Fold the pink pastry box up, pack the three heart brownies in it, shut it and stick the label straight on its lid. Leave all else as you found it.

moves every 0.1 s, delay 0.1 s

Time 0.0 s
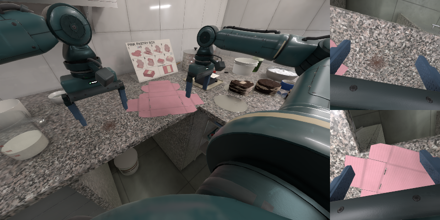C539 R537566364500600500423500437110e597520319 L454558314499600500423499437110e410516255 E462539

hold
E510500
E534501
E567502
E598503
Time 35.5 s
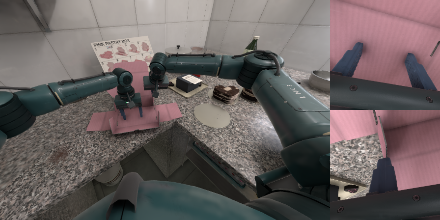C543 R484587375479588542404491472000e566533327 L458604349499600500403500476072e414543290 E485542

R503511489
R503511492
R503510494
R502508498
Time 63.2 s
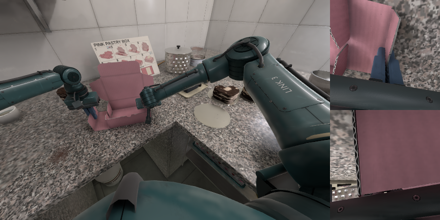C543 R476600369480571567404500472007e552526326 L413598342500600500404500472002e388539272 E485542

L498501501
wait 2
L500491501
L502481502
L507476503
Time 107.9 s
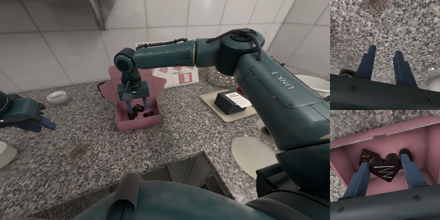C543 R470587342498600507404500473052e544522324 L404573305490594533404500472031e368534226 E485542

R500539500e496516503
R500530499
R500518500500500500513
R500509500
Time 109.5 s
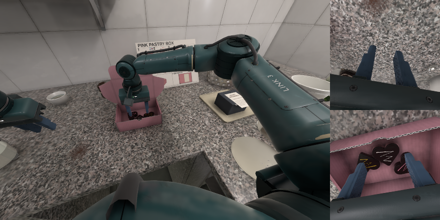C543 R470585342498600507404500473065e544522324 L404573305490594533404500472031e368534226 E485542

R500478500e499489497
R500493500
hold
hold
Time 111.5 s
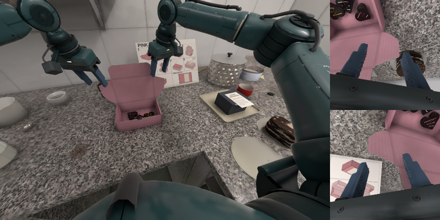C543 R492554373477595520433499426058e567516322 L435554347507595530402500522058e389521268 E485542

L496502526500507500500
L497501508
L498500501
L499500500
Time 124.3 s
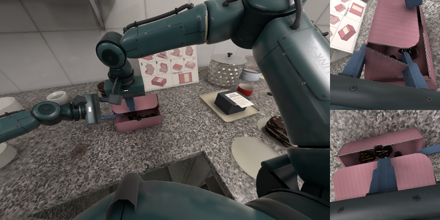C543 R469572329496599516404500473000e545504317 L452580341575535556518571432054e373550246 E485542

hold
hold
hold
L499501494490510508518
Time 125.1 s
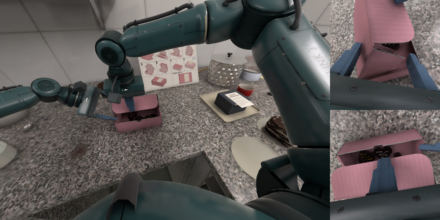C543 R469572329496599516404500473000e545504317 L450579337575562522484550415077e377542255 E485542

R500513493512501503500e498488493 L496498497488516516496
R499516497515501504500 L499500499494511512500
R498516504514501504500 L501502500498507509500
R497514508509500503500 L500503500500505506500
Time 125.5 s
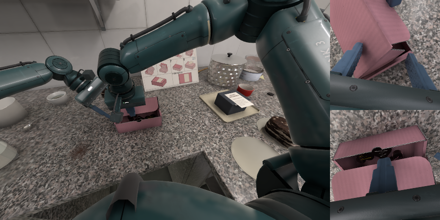C543 R468578328492594533403500475000e543501315 L448579336562578496458530415073e386534268 E485542

R498512509 L500503499501504504500
R498511509 L500505498504502504500
R498509507 L500506497506502505500
R499507503 L500507497507502505500e497494496
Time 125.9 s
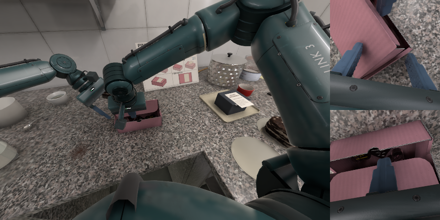C543 R467583331490592538403500475000e541502315 L448580336556583497451530418073e387533269 E485542

R500506501 L500508497507502505500
R501506499 L500508497508502505500
R502504497 L501509497509501505505
R507499490 L501509497508501504500
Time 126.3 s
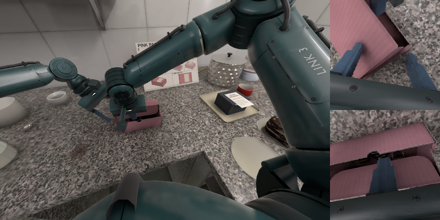C543 R467586331490592538403500475000e541504316 L448584335549587505447535423073e385531267 E485542

R515492484e511487494 L500509497508501504511
R526485481e523481492 L499514497513500504500
R536480482e535482491 L499518497519500505500
R542478489e545485491 L499518498519500505500
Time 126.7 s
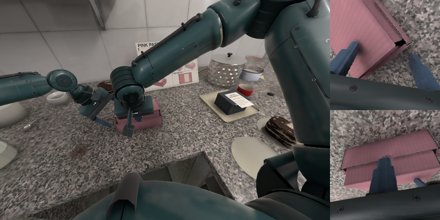C543 R476582324490592538403500475000e546499314 L448589333543588521444545430085e382531262 E485542

R544478497e550489490 L500514500516501504500
R538480503 L500511501512501503500
R530483505 L500509501509500502500
R517490504 L500505501505500501500
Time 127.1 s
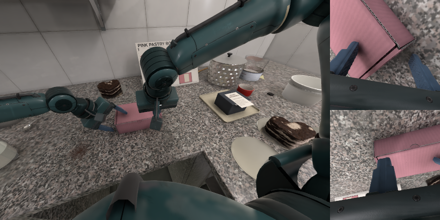C543 R493572324489592538403499475000e566494310 L448595333538583541440556442085e378532257 E485542

L500500500
L499491500
L498480500
L488470498e495487487
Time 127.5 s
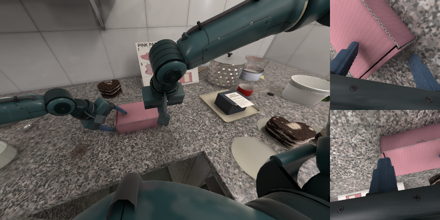C543 R496571324490592538403500475000e572494309 L447593333538582543440557444085e378532256 E485542

L478465495
L475470494
L479481495
L487490498
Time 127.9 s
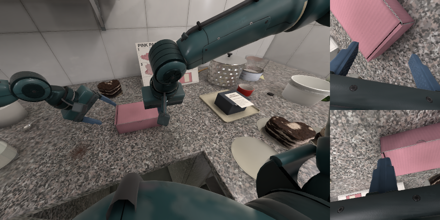C543 R496571324490592538403500475000e572494309 L439580331538582543440557444085e375528248 E485542

hold
hold
hold
hold
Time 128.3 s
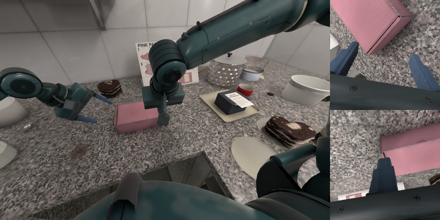C543 R496571324490592538403500475000e572494309 L437578331538582543440557444085e374528246 E485542

hold
hold
hold
hold
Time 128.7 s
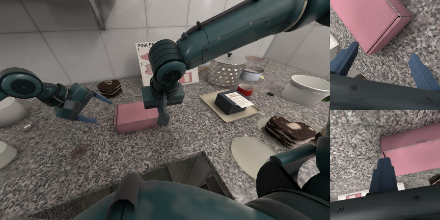C543 R496571324490592538403500475000e572494309 L437578331538582543440557444085e374528246 E485542

hold
R521500509500491496540
R543501517501481492540e548514492
R552502520502478492540e555518486
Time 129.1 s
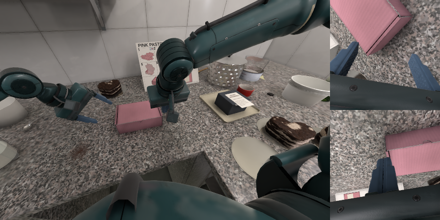C543 R503571327490592537406504466004e576495308 L437578331538582543440557444085e374528246 E485542

R550501520502478491540
R549501520502478491540
R550501520502478491536e549537481
R550502520502478491500
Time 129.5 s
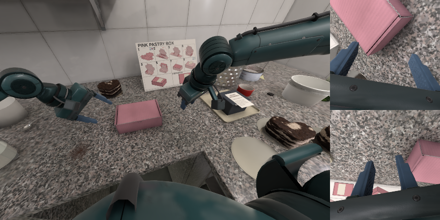C543 R525571336489592537424516437040e600506302 L437578331538582543440557444085e374528246 E485542

R550502520502478491500e538538477
R550501521503478491500e532537476
R550501521503478491500
R550501521502478490500
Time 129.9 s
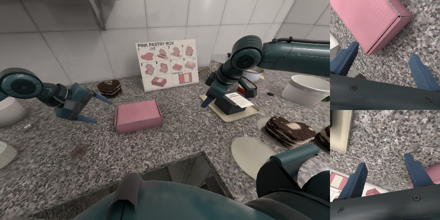C543 R546572345488592537452527417063e618523292 L437578331538582543440557444085e374528246 E485542

R550501520502478490500
R550501520502478491500
R550501521503478491500
R549501520503478491500
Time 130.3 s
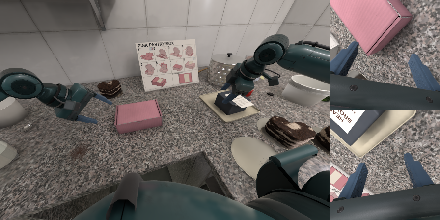C543 R571573356488592536490535407063e626536281 L437578331538582543440557444085e374528246 E485542

R550501520502478491500
R549501520502478492500
R545501519503479492500
R528500512502487495500
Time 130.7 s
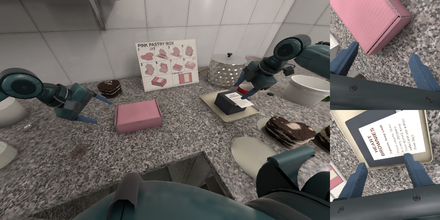C543 R591573364488593535521537410063e628539278 L437578331538582543440557444085e374528246 E485542

hold
R500499501
hold
R500501498
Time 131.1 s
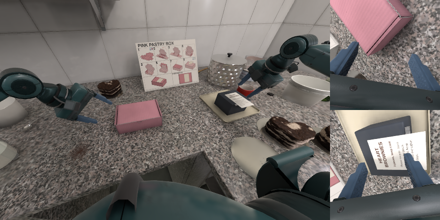C543 R595573366488593536529538412063e628539278 L437578331538582543440557444085e374528246 E485542

R501506485500499499500
R502513473
R501523478500499500500e505523478
R499530490500499501500
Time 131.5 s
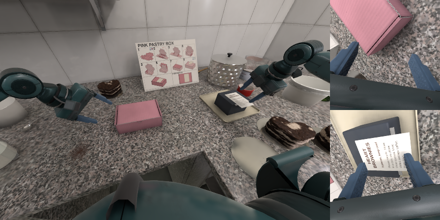C543 R596577358488593536530538412063e629543273 L437578331538582543440557444085e374528246 E485542

R498525500
R498516504
R499507505
R499500504
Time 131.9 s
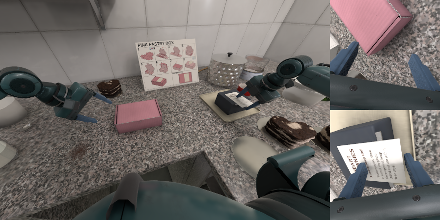C543 R595586358487593536531538413063e630546270 L437578331538582543440557444085e374528246 E485542

R499495502
R499492502
R498490503
R498490505
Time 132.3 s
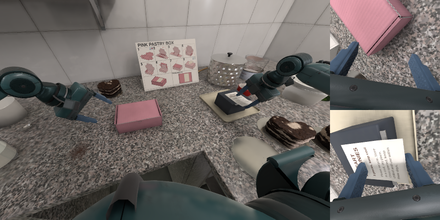C543 R595584359487593535531538413063e630545271 L437578331538582543440557444085e374528246 E485542

R498490506
R498491505500500500460
R500495501500500500460
R501499497500500500460
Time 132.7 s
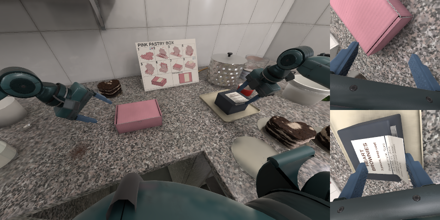C543 R594580361487593535531538413057e629543274 L437578331538582543440557444085e374528246 E485542

R502501495500500500460
R502501495500500500460
R502501495500500500465
R501501495
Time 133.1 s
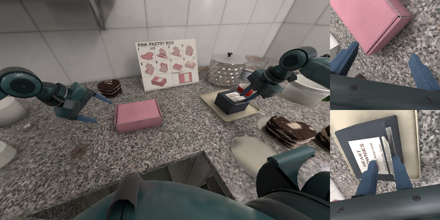C543 R595580359487593535531538413021e630544272 L437578331538582543440557444085e374528246 E485542

R501501497
hold
hold
hold
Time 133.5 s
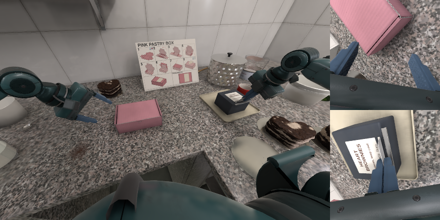C543 R595580358487593535531537413000e630545271 L437578331538582543440557444085e374528246 E485542

hold
R500494502
R499487503
R498478507
R497471510
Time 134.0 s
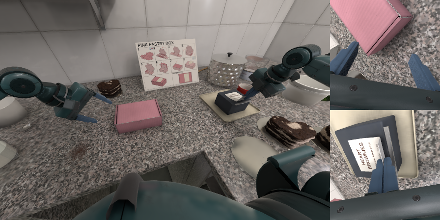C543 R595578358487593535531537413000e630544272 L437578331538582543440557444085e374528246 E485542

R496465511
R495462512
R495461513
R492464512
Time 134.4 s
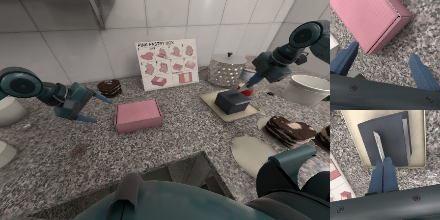C543 R593563363487593535531538413000e627537279 L437578331538582543440557444085e374528246 E485542

R476478505502500500500e494483509
R459492497504501501500 L500499501499498500460
R451499493506501501500 L504496507492490499460
R450501492506501502500 L508492514485481497460
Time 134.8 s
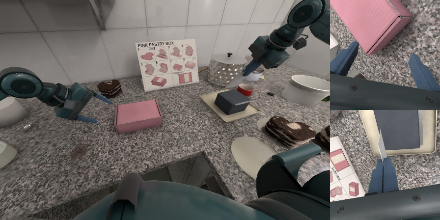C543 R580553365487591539530541414000e624530284 L437578331537583542442556441080e375527249 E485542

R449501492506501502500 L510489518482476496460e521480530
R449501492507500502500 L510489518482475496460e523480529
R449500492507500503500 L510488517482476496460e524484528
R450500493506501503500 L510489516482476495460e525487527
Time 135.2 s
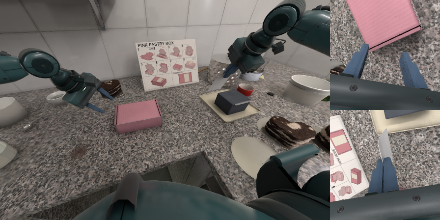C543 R560553361486587547528549418000e622527287 L440574338530590532468542415049e382520258 E485542

R450500493506501502500 L511489517482476495460
R450500492507500502500e480479518 L511489517482476496500
R450500492507500502500e476477519 L511489516482476496500
R451500492506501503500e472478521 L510489515483478496500
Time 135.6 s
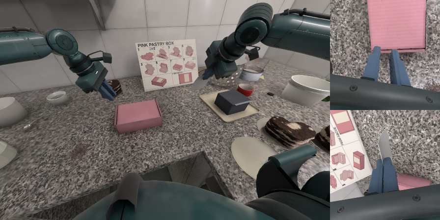C543 R538553358483581556525558423000e614519295 L445569345528594517505516401013e394516271 E485542

R450500492506501503500 L506494509490487498500
R449500493507501502500 L503498503
R450500492507501502500
R450499492506500502500e456481519
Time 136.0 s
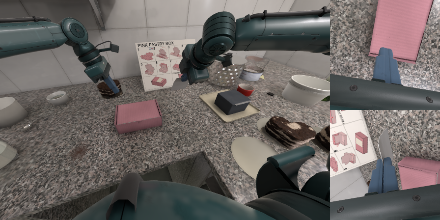C543 R516553354482575564522566428000e599509305 L448566349529595507526500403000e402515277 E485542

R450499492506500502500e452482516 L500500501500500500500
R449499492507501503500e450485514
R449500492507501503500e448489512
R450501492507501502500e447493510
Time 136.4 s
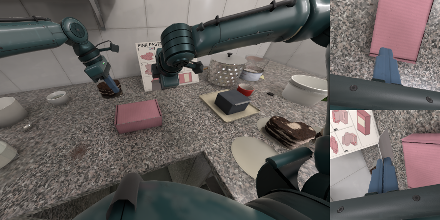C543 R494553350480568571519574435000e578502312 L448565350529595507526500403000e402515277 E485542

R452505492506500502500e447497507
R456512493506500502500
R470527496505500502500
R485538498504500501500
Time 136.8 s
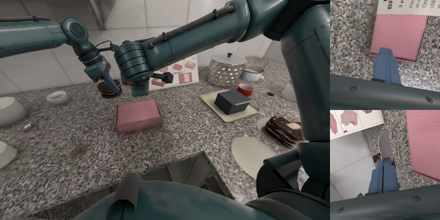C543 R472556347479560577516580442000e554500315 L448565350529595508526500403000e402515277 E485542

R496527499 L500500500
R499510499
hold
hold
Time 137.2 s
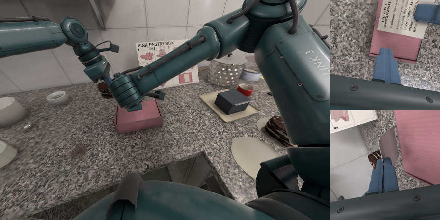C543 R468566346479557579515582445000e547506318 L448565350529595507526500403000e402515277 E485542

hold
hold
R500508493500501500500 L512507503
R500517487e489504501 L525513506
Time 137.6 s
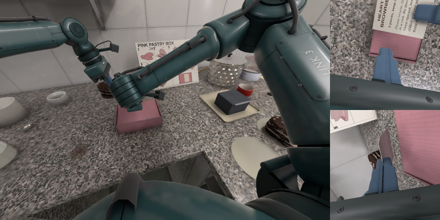C543 R468567346479557579515582445000e546507318 L448566350529595508526500403000e403515278 E485542

R502520488500501500500e489505501 L530516508
R503518491 L529516508
R503519491 L529515507
R503520492 L527514506
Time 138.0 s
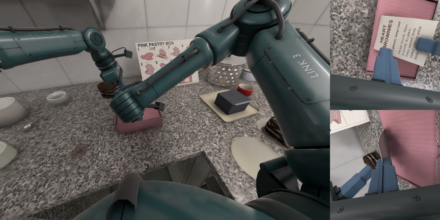C543 R469574341480557580514582445000e543508319 L459572353529595507526500403000e409517283 E485542

R502520494 L516508504
R502519495 L505503501
R501512497 L500500500
hold
